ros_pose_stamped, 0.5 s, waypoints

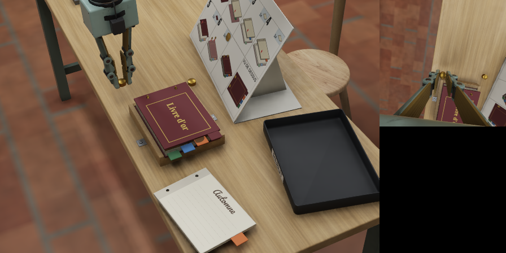R 920 -529 103, -1 1 -100, -100 -4 1, 22. Camera 1245 753 1130, -27 -68 -68, -91 41 -5
pose: {position: {x: 0.9196, y: -0.5290, z: 0.1028}, orientation: {x: -0.720, y: 0.694, z: 0.007, w: 0.001}}
gripper: {position: 0.0217}

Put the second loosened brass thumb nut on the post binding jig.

pose: {position: {x: 0.9289, y: -0.5409, z: 0.0321}, orientation: {x: -0.666, y: 0.746, z: -0.001, w: 0.001}}
gripper: {position: 0.0098}
